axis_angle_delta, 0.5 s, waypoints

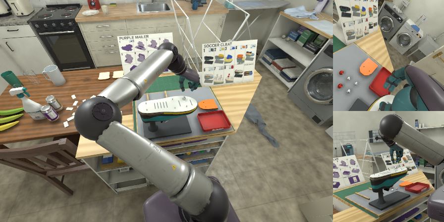R 527 -148 264, 2 1 -100, -5 -100 -1, 28, tips 14 25 124, 23 68 125, 6 68 126, -10 41 66, -22 39 60. Base. Camera 16 131 754, 62 -21 -76, -31 -95 0

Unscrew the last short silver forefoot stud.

position: -1.8 2.2 -1.0; rotation: 0.00 0.02 -1.00 61.0; gripper: 2.8; thumb: 0.0 0.0 0.0; index: 0.0 0.0 0.0; middle: 0.0 0.0 0.0; little: 0.0 0.0 0.0
base: 0.0 0.0 0.0
